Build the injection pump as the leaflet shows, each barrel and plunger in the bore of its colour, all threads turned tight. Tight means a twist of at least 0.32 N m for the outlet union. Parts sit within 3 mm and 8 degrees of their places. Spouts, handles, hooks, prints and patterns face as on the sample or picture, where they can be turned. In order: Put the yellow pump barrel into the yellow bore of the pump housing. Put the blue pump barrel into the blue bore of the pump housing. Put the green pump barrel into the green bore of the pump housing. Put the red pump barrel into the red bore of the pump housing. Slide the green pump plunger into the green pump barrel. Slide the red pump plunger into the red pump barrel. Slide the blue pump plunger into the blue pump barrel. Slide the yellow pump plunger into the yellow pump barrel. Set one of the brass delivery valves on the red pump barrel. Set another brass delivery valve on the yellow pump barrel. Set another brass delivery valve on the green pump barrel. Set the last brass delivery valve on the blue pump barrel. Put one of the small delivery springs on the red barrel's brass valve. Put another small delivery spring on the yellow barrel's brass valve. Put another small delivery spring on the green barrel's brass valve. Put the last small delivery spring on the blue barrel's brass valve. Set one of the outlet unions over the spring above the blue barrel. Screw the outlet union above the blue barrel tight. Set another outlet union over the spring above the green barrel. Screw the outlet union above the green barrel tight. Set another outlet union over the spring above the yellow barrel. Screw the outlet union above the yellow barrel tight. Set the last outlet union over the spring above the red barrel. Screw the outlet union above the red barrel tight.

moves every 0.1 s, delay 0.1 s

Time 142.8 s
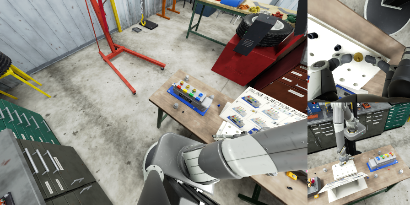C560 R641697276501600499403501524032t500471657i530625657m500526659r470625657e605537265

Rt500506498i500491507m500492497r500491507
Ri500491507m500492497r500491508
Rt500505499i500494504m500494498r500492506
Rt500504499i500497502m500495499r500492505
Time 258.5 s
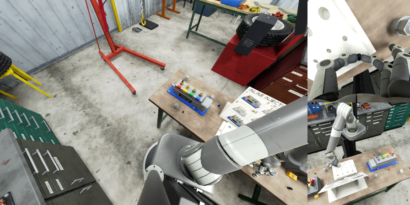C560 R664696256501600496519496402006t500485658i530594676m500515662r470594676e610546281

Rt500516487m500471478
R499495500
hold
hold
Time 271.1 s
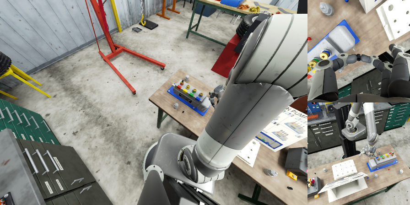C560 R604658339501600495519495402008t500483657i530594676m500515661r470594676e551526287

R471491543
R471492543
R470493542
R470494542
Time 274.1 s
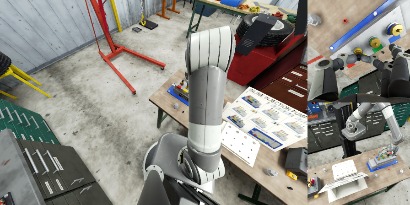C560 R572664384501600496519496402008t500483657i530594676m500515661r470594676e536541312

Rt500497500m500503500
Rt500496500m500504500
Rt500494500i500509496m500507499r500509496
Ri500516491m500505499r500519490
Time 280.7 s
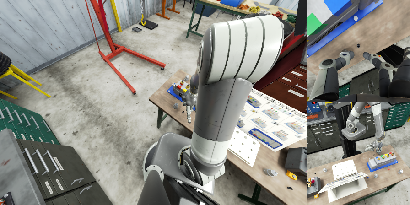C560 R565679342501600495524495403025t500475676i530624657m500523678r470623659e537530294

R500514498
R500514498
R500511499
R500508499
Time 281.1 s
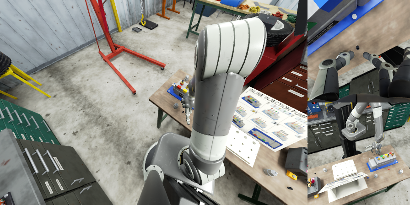C560 R565686342501600495524495403025t500475676i530624657m500523678r470623659e537533299

R500506500500500500500
R500505500
R500505500
R500505500
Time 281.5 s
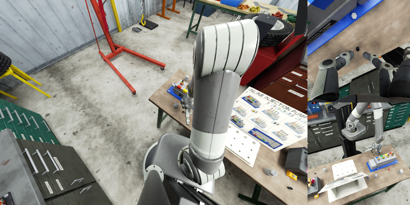C560 R565688342501600495524495403025t500475676i530624657m500523678r470623659e537534302

hold
R500500500
hold
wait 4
R500503500
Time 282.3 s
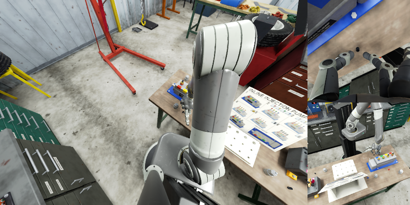C560 R565689341501600495524495403025t500475676i530624657m500523678r470623659e537535303

R500507501
R501513502
R501517501t500504500m500497500r500502498
R500514500t500502499i500500501m500497499
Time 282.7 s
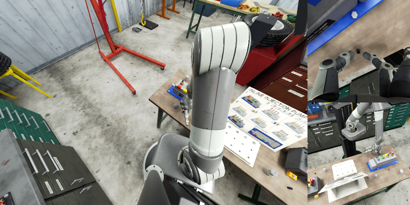C560 R565693342501600495524495403025t500475676i530624657m500523678r470623659e538537306

R500509500t500505499i500497503m500492498r500499500
R500504500t500501500i500500501m500499500r500503498
Rt500503499i500498502m500495499r500502498
Rt500500501i500502498m500502502r500505495
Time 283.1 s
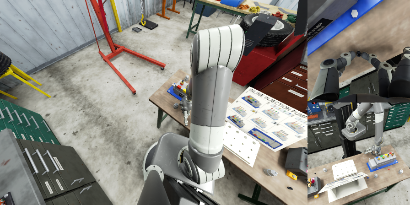C560 R565697342501600495524495403016t500478675i530624658m500518677r470620661e538540310

Rt500501500i500499500m500497500r500503497
Rt500501501i500502498m500500501r500504496
Rt500504500m500496500
Rm500496501
Rt500504500
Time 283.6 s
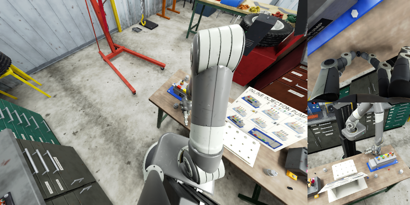C560 R565697342501600495524495403013t500480676i530620661m500516678r470620661e538539310

Rt500500501m500499499
Rt500503499i500502498m500493497r500503497
Rt500507497i500498502m500488494r500499501
Rt500509496i500494505m500486494r500495504
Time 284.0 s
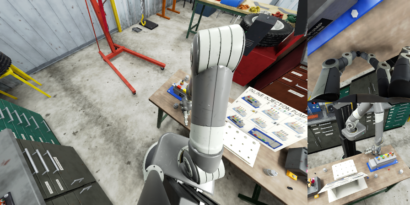C560 R565697342501600495524495403010t500481676i530621660m500515678r470620661e538539310

Ri500492506r500493505
Rt500509497i500491506m500487495r500493505
Ri500493505r500493505
Ri500492505r500492505
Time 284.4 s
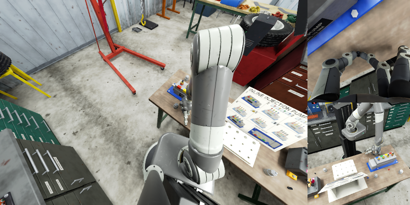C560 R565697342501600495524495403008t500482675i530613667m500513677r470612667e539539310

R500499499i500492505
R500494500
R500487501i500494503r500495502
R503477504r500495502
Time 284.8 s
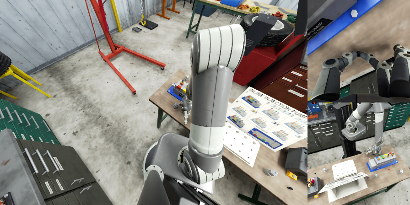C560 R565696342501600495524495403008t500482675i530604672m500514677r470605672e538539309

R505467508i500496502r500495503
R509459515i500496502r500494503
R511456520
R513456523i500497501r500497501
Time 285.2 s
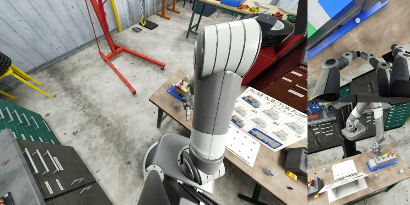C560 R567682346501600495524495403008t500482675i530599674m500514677r470599675e537533300

R514456524i500497501r500498501
R516457525
R517459527
R517464530
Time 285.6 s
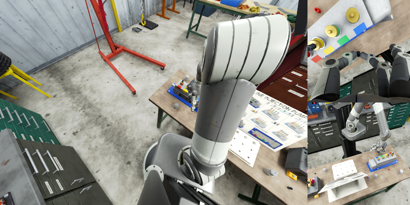C560 R573662356501600495524495403008t500482675i530595676m500514677r470595676e539529293

R518470532
R518486530
R517500527
R511509518
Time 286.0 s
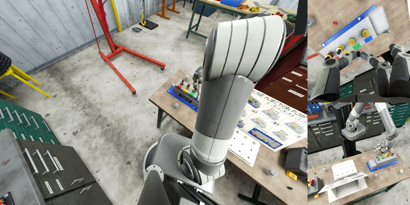C560 R581650369501600495524495403008t500482675i530595676m500514677r470595677e540531298

R504510509
R501506502
hold
hold
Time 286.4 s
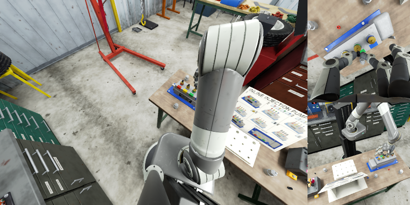C560 R584654374501600495524494403008t500482675i530595676m500514677r470595677e541535304

R500500500
hold
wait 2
R500504501
R501508502
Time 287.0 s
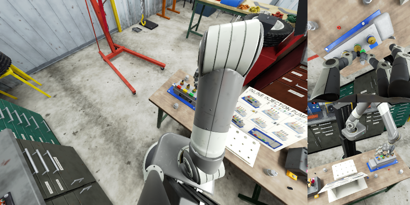C560 R584654374501600495524495403008t500482675i530595676m500514677r470595677e541535304

R501508502
R500507501
R500507499
R500506499
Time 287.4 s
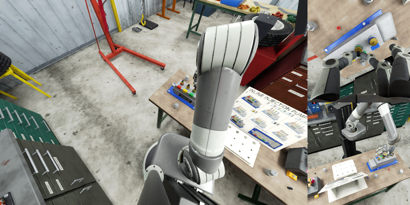C560 R584657375501600495524495403008t500482675i530595676m500514677r470595677e541536306

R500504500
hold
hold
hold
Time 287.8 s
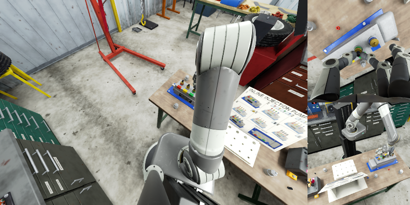C560 R584659375501600495524495403008t500482675i530595676m500514677r470595677e541537306

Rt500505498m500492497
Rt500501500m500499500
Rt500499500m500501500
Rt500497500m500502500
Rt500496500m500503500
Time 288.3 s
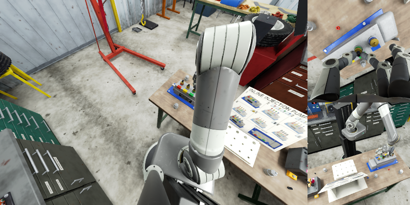C560 R584659375501600495524495403010t500481676i530595676m500515678r470595677e541537306

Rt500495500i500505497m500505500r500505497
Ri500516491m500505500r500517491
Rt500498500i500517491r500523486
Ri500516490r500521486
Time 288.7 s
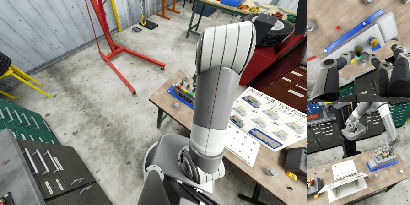C560 R584659375501600495524495403020t500477676i530604671m500520678r470605672e541537306

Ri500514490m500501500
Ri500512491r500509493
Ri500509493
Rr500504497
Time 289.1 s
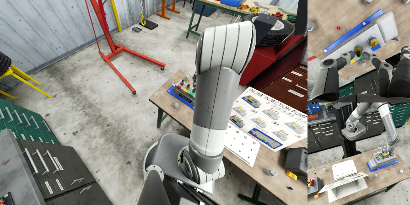C560 R584659375501600495524495403021t500477676i530622660m500521678r470622659e541537306

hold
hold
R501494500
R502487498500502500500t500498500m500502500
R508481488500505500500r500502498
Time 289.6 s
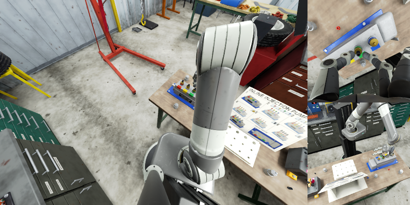C560 R584657375501600495524495403021t500477676i530624657m500521678r470623659e541536306

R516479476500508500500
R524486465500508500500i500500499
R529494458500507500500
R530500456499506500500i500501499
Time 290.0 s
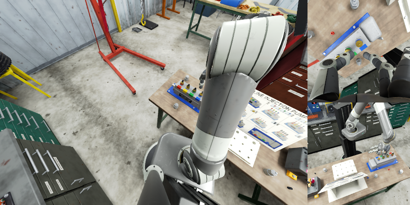C560 R592650363501600495513495401025t500475676i530623658m500523678r470623659e543531298

R531503455499506500500
R531506456499505500500
R531507456499505500500
R531508456500506500500
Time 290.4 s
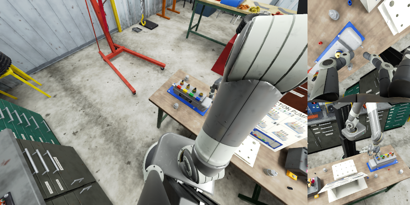C560 R606652343500600495505495400025t500475676i530625656m500523678r470623659e549527290

R531508456500507499500
R531507456499507499500
R532507457499506500500
R533508458499506500500
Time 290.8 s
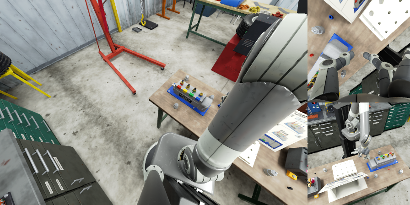C560 R620655324499600495495495400025t500475676i530625657m500523678r470623659e555525285

R533508457499507500500
R532507458500507499500
R533507458500506499500
R534507458500506500500
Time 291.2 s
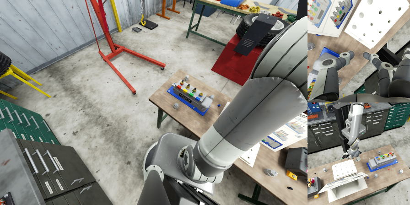C560 R635659305499600495485495401025t500475676i530625657m500523678r470623659e562526286

R534507458499506500500
R534508458499505499500
R534507459500505499500
R534507459500506499500
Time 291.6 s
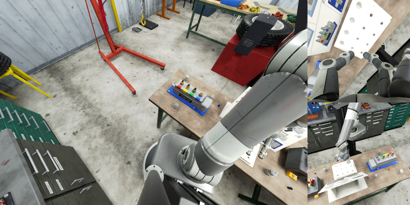C560 R650662286498600495477495403025t500475676i530625657m500523678r470623659e574530289

R535507459500506499500
R535507459500505500500
R535506458499505500500e536514493
R535507459499505499500e535515490
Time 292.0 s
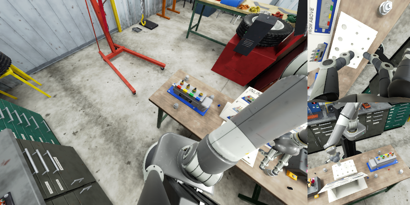C560 R666665268497600495468495405025t500475676i530625657m500523678r470623659e589536289

R535507459500504499500e535517490
R534507459500504499500
R535508459500504499500
R535510460500505499500
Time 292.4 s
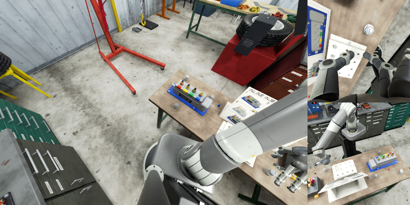C560 R681669250497600495462494408025t500475676i530625657m500523678r470623659e605544285

R535510460500505499500
R534512460500505499500
R534514460500506499500
R534517461500507499500
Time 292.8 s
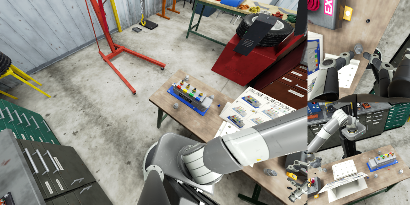C560 R697674232497600496455495411025t500475676i530625657m500523678r470623659e621555277

R532520463500507499500
R527524469499507499500
R521526477499506499500
R512522488
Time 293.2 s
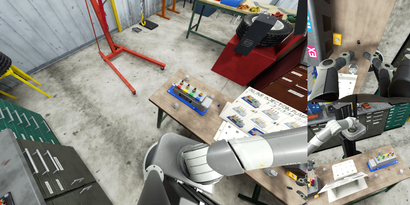C560 R710684217496600496446494416025t500475676i530625657m500523678r470623659e634571266

R505515495500501498500
R501507499
hold
hold
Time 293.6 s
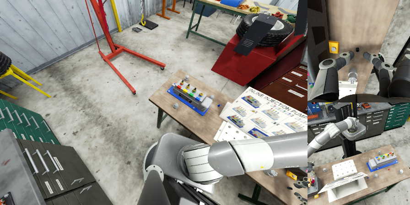C560 R712690215497600496444495417025t500475676i530625657m500523678r470623659e638578263

hold
hold
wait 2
R500503500
R501507500
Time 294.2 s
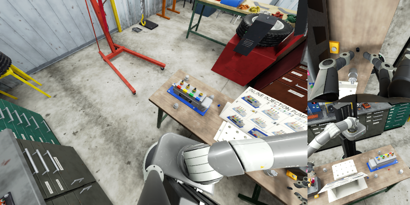C560 R712690215497600496444495417025t500475676i530625657m500523678r470623659e638577263

R501513501
R501516501t500504500m500496500r500502498
R500514500t500503499i500499501m500496499
R500510500t500503500i500499500m500497500
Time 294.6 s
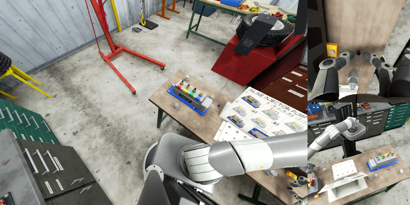C560 R713695215497600496444495417022t500476676i530625657m500522678r470622659e639580263

Rt500503499i500499501m500496499r500502498
Rt500506498i500495505m500492497r500499500
Rt500501500i500501500m500499500r500503497
R499500500t500503499i500498502m500496499r500502498
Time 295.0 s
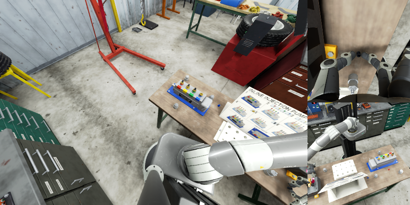C560 R713697215497600496444495417012t500480675i530623659m500516676r470619662e640582263

Rt500498501i500502498m500503501r500506495
Rt500502500i500500499m500496499r500504497
Rt500506498i500497503m500491497r500499500
Rt500508498i500493505m500488496r500493506
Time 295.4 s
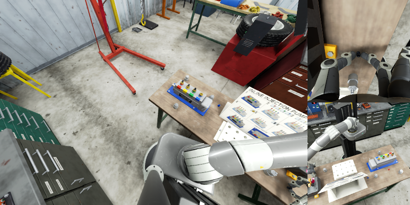C560 R713697215497600496444495417011t500480675i530621661m500515677r470622659e640582263

Ri500492506r500492506
Rt500507498i500492506m500490497r500492506
Rt500507497i500492505m500490496r500492506
Rt500508497i500492505m500489496r500497502
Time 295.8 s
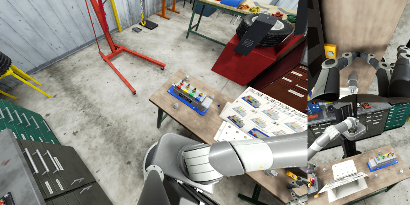C560 R713697215497600496444495417008t500482675i530612667m500513677r470610669e640582263

Ri500493504
R500499500i500492504
R500494500
R498486502i500494503r500502498
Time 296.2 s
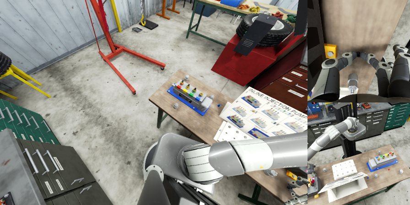C560 R713697215497600496444495417008t500482675i530602673m500513677r470605672e640582263

R489476506i500494503
R480469512500499500500
R473468517
R469471522500499501500
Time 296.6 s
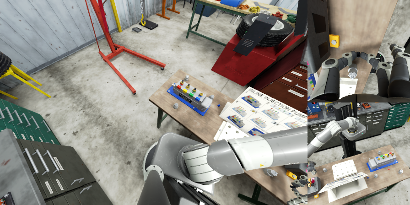C560 R707686219498600496445495417008t500482675i530596676m500513677r470602674e635573266

R467475530
R466479536500499501500
R466482540
R466484541500499501500
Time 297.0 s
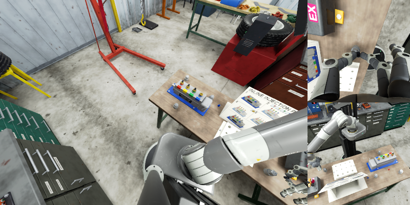C560 R692675232498600496446496416008t500482675i530596676m500513677r470602674e622557276

R467485542
R468486542500499501500
R468486543e463479515
R468486543e462480512
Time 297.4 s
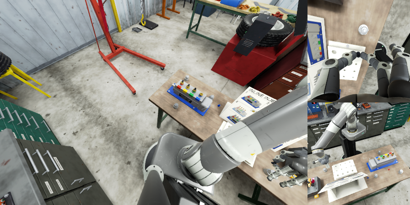C560 R677669251498600496447496415008t500482675i530595676m500513677r470602674e606545286

R468487544e463482511
R468488543500499501500
R469488544
R469487543
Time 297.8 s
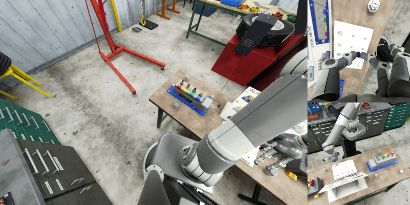C560 R663663270498600496448495415008t500482675i530595676m500513677r470602674e589536290

R469488544
R469489544
R469489544500499501500
R469488544
